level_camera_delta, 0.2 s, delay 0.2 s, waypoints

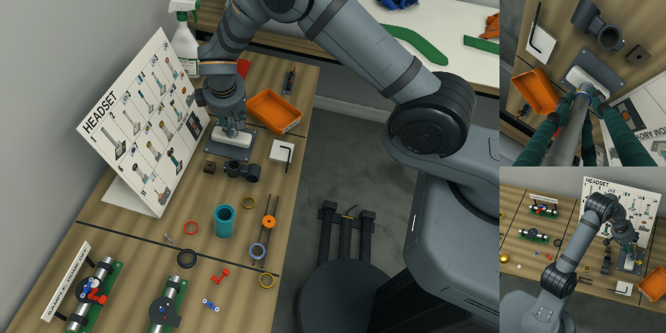R 9 706 665, 13 94 32, -36 34 -87, 39. Base. Camera 792, 7 81 59, 100 -8 0

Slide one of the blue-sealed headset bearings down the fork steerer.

R499515499511500496494 B500500500
